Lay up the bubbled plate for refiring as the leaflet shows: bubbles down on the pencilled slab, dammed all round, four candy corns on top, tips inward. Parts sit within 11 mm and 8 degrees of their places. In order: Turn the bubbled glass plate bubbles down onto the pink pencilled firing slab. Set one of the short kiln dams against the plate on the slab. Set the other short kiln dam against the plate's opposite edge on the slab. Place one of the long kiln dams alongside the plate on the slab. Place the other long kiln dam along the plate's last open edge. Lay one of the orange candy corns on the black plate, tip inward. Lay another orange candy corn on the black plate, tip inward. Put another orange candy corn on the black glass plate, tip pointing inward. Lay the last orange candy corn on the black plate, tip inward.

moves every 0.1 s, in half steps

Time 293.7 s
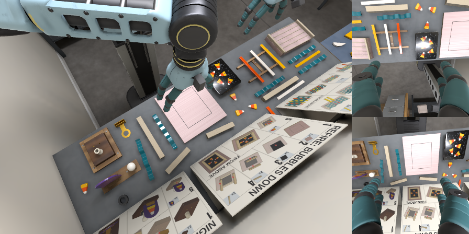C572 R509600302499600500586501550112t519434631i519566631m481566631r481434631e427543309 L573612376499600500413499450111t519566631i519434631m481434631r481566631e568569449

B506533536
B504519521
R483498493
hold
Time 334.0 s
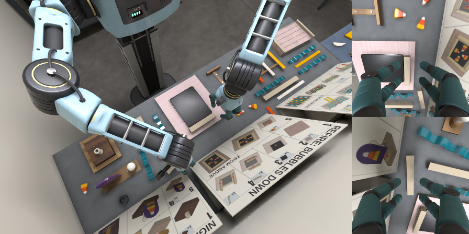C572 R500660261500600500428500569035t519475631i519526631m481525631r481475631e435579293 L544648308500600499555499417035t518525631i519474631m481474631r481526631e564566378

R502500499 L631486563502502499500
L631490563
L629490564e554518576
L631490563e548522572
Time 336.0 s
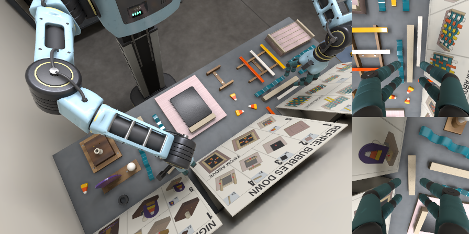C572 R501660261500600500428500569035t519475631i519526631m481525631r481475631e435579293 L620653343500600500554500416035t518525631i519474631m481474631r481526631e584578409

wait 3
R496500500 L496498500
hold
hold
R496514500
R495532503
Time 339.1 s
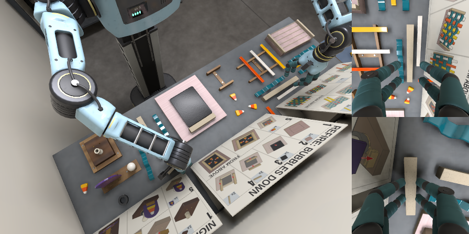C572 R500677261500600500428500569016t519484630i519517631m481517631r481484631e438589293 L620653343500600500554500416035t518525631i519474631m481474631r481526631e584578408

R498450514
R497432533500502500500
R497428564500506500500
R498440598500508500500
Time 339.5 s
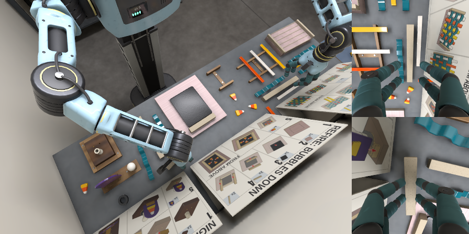C572 R500667267500600499429501570016t519485630i519517631m481517631r481484631e435582292 L620653343500600500554500416035t518525631i519474631m481474631r481526631e584578408

R499458622502510499500
R499474635503512501500
R499484640503512501500 L498498501
R498490642503512501500e513468509
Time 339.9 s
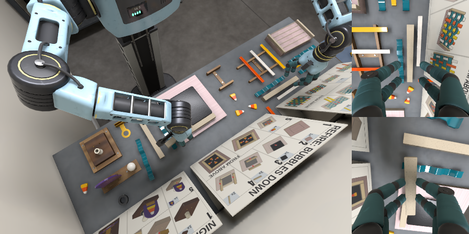C572 R501663287500600499433501574016t519485630i519517631m481517631r481484631e432574293 L620653343500600500554500416035t518525631i519474631m481474631r481526631e584579408

R499492644503512501500e524468512
R498494645503512501500
R498494645503512501500
R498494645503512501500
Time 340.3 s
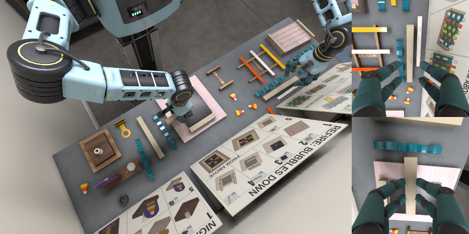C572 R501662310500600499438501579016t519485630i519517631m481517631r481484631e436568295 L620653343500600500554500416035t518525631i519474631m481474631r481526631e584579408

R499494640502512499500
R499496631502510499500
R498500615502510499500
R496506598
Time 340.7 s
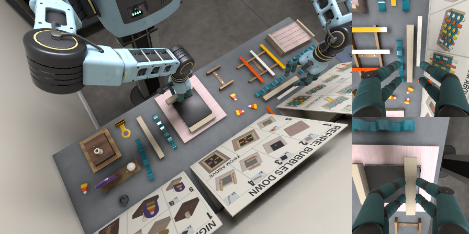C572 R501662330500600499443501582016t519485630i519517631m481517631r481484631e444566298 L620653343500600500554500416035t518525631i519474631m481474631r481526631e584579408

R497510578503506501500
R498516557
R497516538
R497512520500502500500
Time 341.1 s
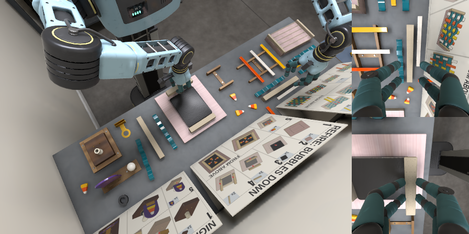C572 R501664339500600500445500583016t519485630i519517631m481517631r481484631e450566301 L620653343500600500554500416035t518525631i519474631m481474631r481526631e584579408

hold
hold
hold
hold
R497512504e508504503
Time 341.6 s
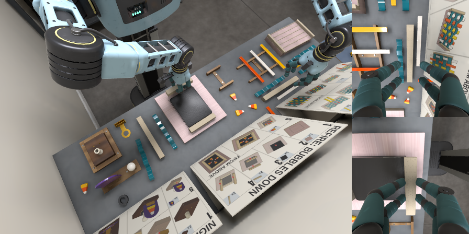C572 R501665340500600500445500584016t519485630i519517631m481517631r481484631e451567301 L620653343500600500554500416035t518525631i519474631m481474631r481526631e584579408

R497526504e513510504
R497538504t500513495
R498540501
R499536498
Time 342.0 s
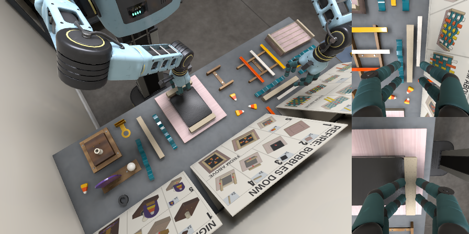C572 R501671340500600500445500584016t519484630i519517631m481517631r481484631e453569302 L620653343500600500554500416035t518525631i519474631m481474631r481526631e584579408

R501528497
hold
hold
hold
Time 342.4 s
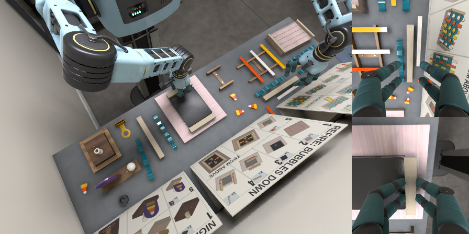C572 R502674340500600500445500584016t519484630i519517631m481517631r481484631e454571302 L620653343500600500554500416035t518525631i519474631m481474631r481526631e584579408

hold
R499500498t500510497i500483493m500483493r500517493
Rt500503499i500494498m500494498r500506498
Rt500499500i500501500m500501500r500499500
Rt500497500i500503500m500503500r500497500
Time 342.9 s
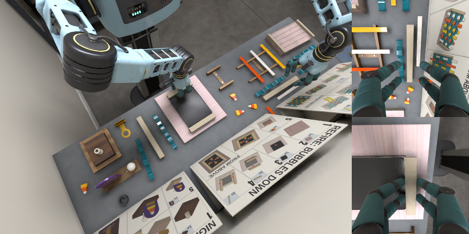C572 R502674339500600500445500584019t519483631i519519631m481519631r481483631e454572302 L620653343500600500554500416035t518525631i519474631m481474631r481526631e584579408

Rt500495500i500505500m500505500r500495500
Rt500491500i500507500m500507500r500491500
Rt500494500r500493500
Rt500496500i500503500
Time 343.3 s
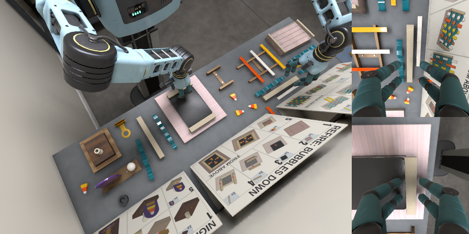C572 R502674339500600500445500584034t519475631i519525631m481525631r481475631e454571302 L620653343500600500554500416035t518525631i519474631m481474631r481526631e584579408

Rm500501500
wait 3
R496478500 L496512502
R494458496500496500500 L496526502
R485434479500482500500 L496534500
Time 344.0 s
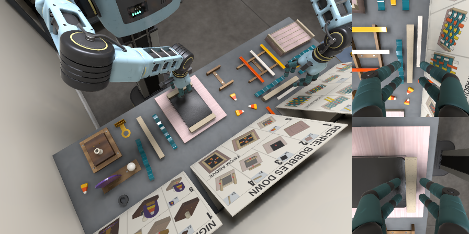C572 R502671339500600500445500584035t519474631i519525631m481526631r481474631e453570302 L620655343500600500554500416035t518525631i519474631m481474631r481526631e584579408

R472426458500464500500 L496530500
R457432432500442500500 L496520500
R444448412500426500500
R437466399500416500500
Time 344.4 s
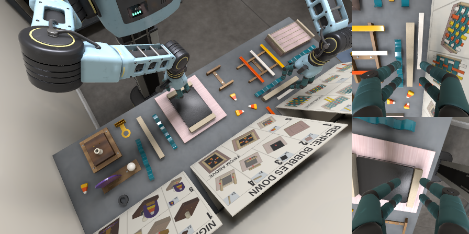C572 R497660330500600500425500567035t519474631i519525631m481526631r481474631e440564298 L620659343500600500554500416035t518525631i519474631m481474631r481526631e584581407

R435478394500410500500
R435484394500408500500e394502482
R435486394498408501500e393516485
R435486394498410501500e393528489
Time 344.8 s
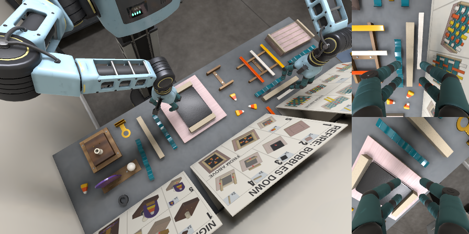C572 R487657313501600501403501523035t519474631i519525631m481526631r481474631e422564294 L620659343500600500554500416035t518525631i519474631m481474631r481526631e584581407

R433486395498410501500e399532495
R437488399498416501500e410542499
R442488408498422501500e423538503
R451490422498434501500
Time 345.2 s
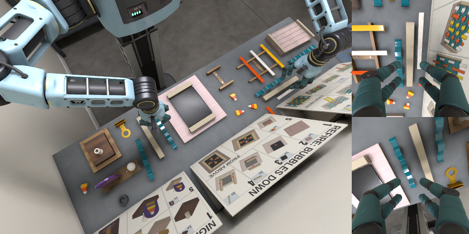C572 R477655297501600501403501475035t519474631i519525631m481526631r481474631e406570294 L620659343500600500554500416035t518525631i519474631m481474631r481526631e584581407

R457492434498444501500
R467494449498456501500
R475494464498468501500
R484496477498480501500
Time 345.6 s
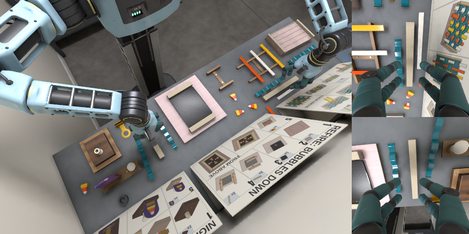C572 R471654288501600501413501450035t519474631i519525631m481526631r481474631e399573295 L620659343501600500554500416035t518525631i519474631m481474631r481526631e584581407

hold
hold
hold
hold
L505514506
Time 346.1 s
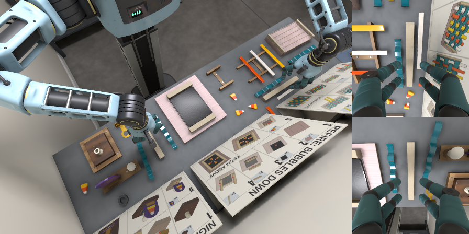C572 R471654286500600500416500446035t519474631i519525631m481526631r481474631e398573295 L620659343501600500554500416035t518525631i519474631m481474631r481526631e584581407

L513530512
L520552517499500503500
L521566519
L517570516
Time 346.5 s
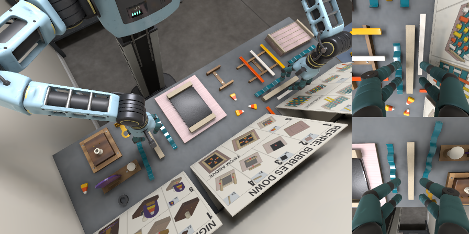C572 R471654286500600500416500446035t519474631i519525631m481526631r481474631e398573295 L623666345499600500554501416035t518525631i519474631m481474631r481526631e584585406

L510566511
L504552507
L500540504
L497524504
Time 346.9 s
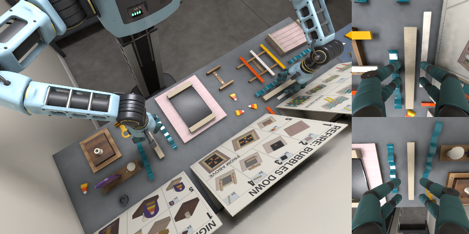C572 R471654286500600500416500446035t519474631i519525631m481526631r481474631e398573295 L624676346499600500554501416035t518525631i519474631m481474631r481526631e583591403

hold
hold
hold
hold
Lt500496501i500505500m500505500r500494500
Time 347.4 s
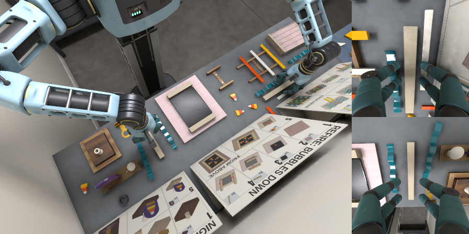C572 R471654286500600500416500446035t519474631i519525631m481526631r481474631e398573295 L624677346499600500554500416035t518525631i519474631m481475631r481526631e583592403

hold
Lt500496500i500505500m500505500r500494500
Lt500494500i500505500m500505500r500494500
Lt500494500i500505500m500505500r500494500
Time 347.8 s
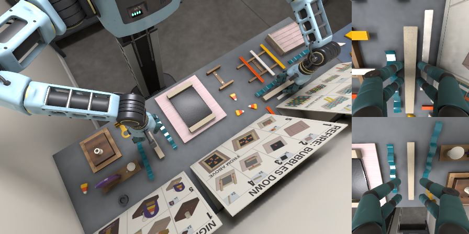C572 R471654286500600500416500446035t519474631i519525631m481526631r481474631e398573295 L624677346499600500554500416024t518520631i519480631m481480631r481519631e583592403

Lt500495500i500505500m500505500r500494500
Lt500499500i500501500m500501500r500498500
Lt500494498i500509497m500509497r500490497
Lt500489495i500518493m500518493r500482492
Lt500485493i500523489m500524489r500476488
L498488501
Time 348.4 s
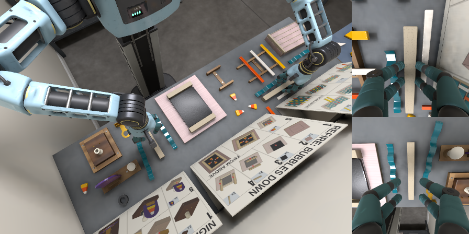C572 R471654286500600500416500446035t519474631i519525631m481526631r481474631e398573295 L624677346499600500554500416016t518515630i519483631m481483631r481515631e583592403

L498470501r500478489
L486448498500506500500
Re502500499 L464428496500518500500t500487495e508450525
L431426488500532500500
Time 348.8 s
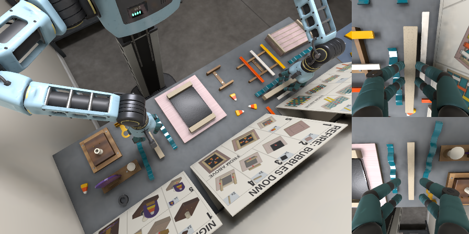C572 R471654286500600500416500446035t519474631i519525631m481526631r481474631e398573295 L623671345500600500551500414016t518515630i519483631m481483631r481515631e584588405

L400438484500548500500
L375458479500560500500
L363474473500566500500
L358484472500568500500
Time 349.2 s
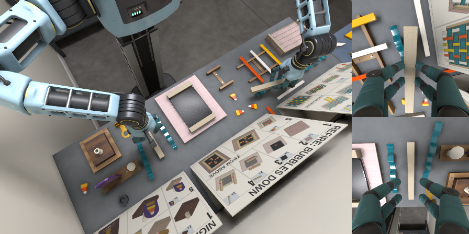C572 R471654286500600500416500446035t519474631i519525631m481526631r481474631e398573295 L606664342501600500524500403016t518515630i519483631m481483631r481515631e585580411

L355490471501570502500
L353490472499570503500
L354492473499570503500e490482467
L354492473499570503500
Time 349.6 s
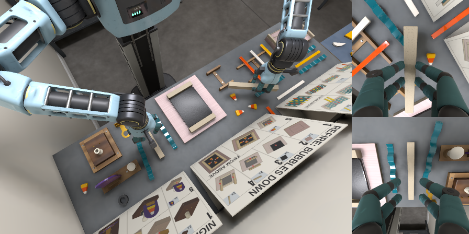C572 R471654286500600500416500446035t519474631i519525631m481526631r481474631e399573295 L583662337500600500486500401016t518515630i519483631m481483631r481515631e584578408

L354492473501570502500
L354492473501570502500
L353492472501570502500
L358494473499568503500
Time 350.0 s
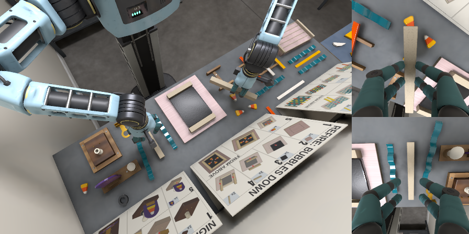C572 R471654286500600500416500446035t519474631i519525631m481526631r481474631e399573295 L563661333500600500454500411016t518515630i519483631m481483631r481515631e581575400

L367496476499564503500
L382500479499558503500
L399504482501550502500
L419510487500540500500
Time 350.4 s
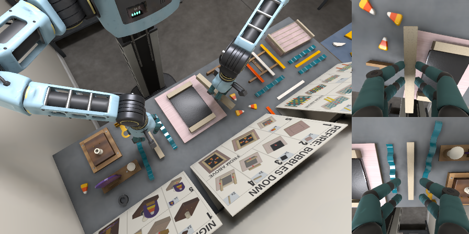C572 R470654286500600500416500446035t519474631i519525631m481526631r481474631e399573295 L541661329500600500424500435016t518515630i519483631m481483631r481515631e576576389

L442516492498528501500e476506461
L463514494498518501500
L481510498
hold
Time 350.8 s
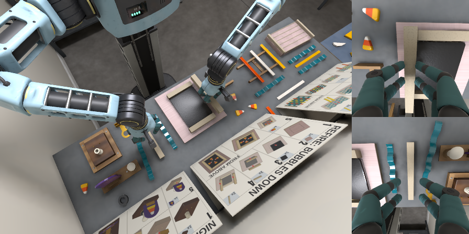C572 R470654286500600500416500446035t519474631i519525631m481526631r481474631e398573295 L533664327500600500416500445016t518515630i519483631m481483631r481515631e573576384

hold
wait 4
L502498504
hold
hold
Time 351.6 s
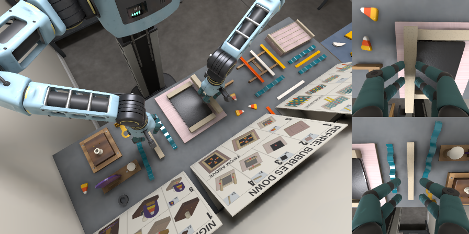C572 R470654286500600500416500446035t519474631i519525631m481526631r481474631e398573295 L533664327500600500416500445016t518515630i519483631m481483631r481515631e573577384

L502498504
hold
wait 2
L500514504
L500528504
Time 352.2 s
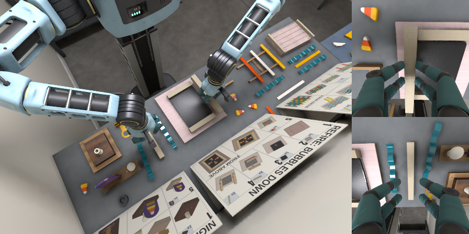C572 R470654286500600500416500446035t519474631i519525631m481526631r481474631e398573295 L533665327500600500416500445016t518515630i519483631m481483631r481515631e573577384

L500540504
L499542503
L496536502
L494528501t500488496m500524489
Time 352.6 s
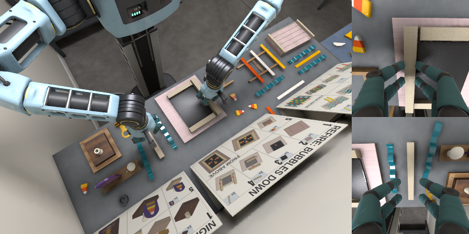C572 R470654286500600500416500446035t519474631i519525631m481526631r481474631e398573295 L533672327500600500416500445016t518515630i519483631m481483631r481515631e572580383

L496516500500500500500
hold
hold
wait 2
Lt500494498i500511496m500512495r500489495
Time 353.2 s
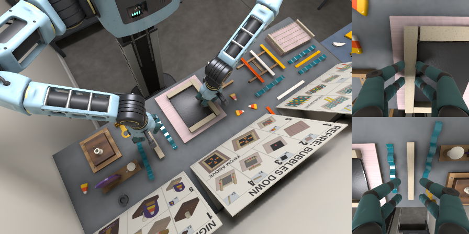C572 R470654286500600500416500446035t519474631i519525631m481526631r481474631e398573295 L533674327500600500416500445016t518516631i519483631m481483631r481515631e572582382

Lt500501500i500501500m500501500r500501500
Lt500502500i500498500m500498500r500502500
Lt500504500i500496500m500496500r500504500
Lt500508500i500492500m500492500r500509500
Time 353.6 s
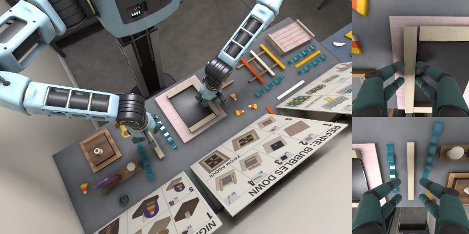C572 R470654286500600500416500446035t519474631i519525631m481526631r481474631e398573295 L533673327500600500416500445023t518519631i519480631m481479631r481519631e572582382

Li500492500
Li500496500m500496500
Lr500502500
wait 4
R499514503 L501478502500498500500
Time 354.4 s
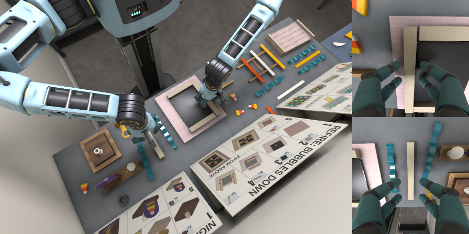C572 R470654286500600500416500446035t519474631i519525631m481526631r481474631e398573295 L533673327500600500416500445035t518525631i519474631m481474631r481526631e572582382

R499528503 L502458504500492500500
R499536503 L508444503501470497500
R502532504 L513444503502446495500
R502522504 L518458500502426490500
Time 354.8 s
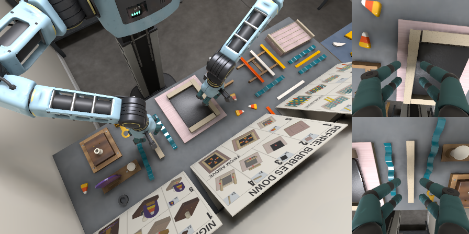C572 R470658286500600500416500446035t519474631i519525631m481526631r481474631e400575294 L534666327501600500424501435035t518525631i519474631m481474631r481526631e573578383

L521474501503416487500e488474490
R499504503 L522486500502410486500e487480488
L522492500500408487500e486484487
L521494501497408486500
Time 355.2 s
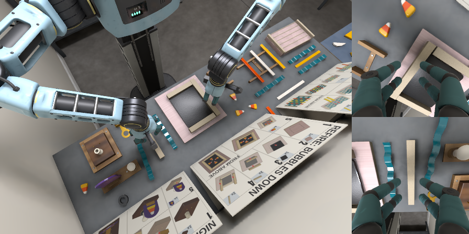C572 R470660286500600500416500446035t519474631i519525631m481526631r481474631e400575294 L537663327507600503463506407035t518525631i519474631m481474631r481526631e571574382

L521496503497408486500
L523496502495408485500
L523496502494408483500
L523498502491408482500
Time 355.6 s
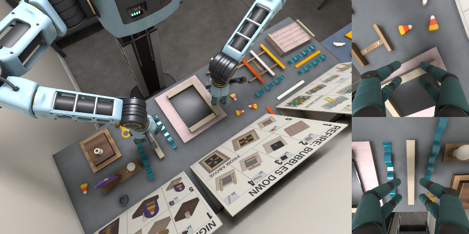C572 R470660286500600500416500446035t519474631i519525631m481526631r481474631e400575294 L541662327513599506514504401035t518525631i519474631m481474631r481526631e570573381

L523498502491408482500
L523498502490408480500
L521496501488408481500
L521496501486410480500
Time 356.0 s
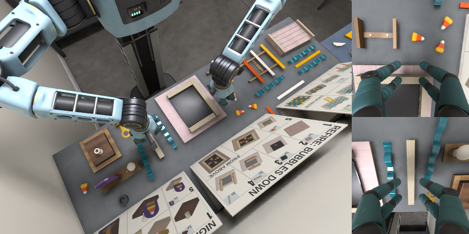C572 R470660286500600500416500446035t519474631i519525631m481526631r481474631e400575294 L545662327519598509561496421035t518525631i519474631m481474631r481526631e568572380

L522496500485410479500e487492488
L523496502485410479500e484488486
L523496502482410478500
L523496502480412479500
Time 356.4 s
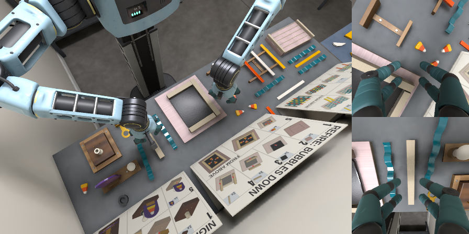C572 R470660286500600500416500446035t519474631i519525631m481526631r481474631e400575294 L549662326525596512590482460035t518525631i519474631m481474631r481526631e566570378

L521498503479414477500
L521498501480418479500
L519502502480424479500
L516504501482434482500
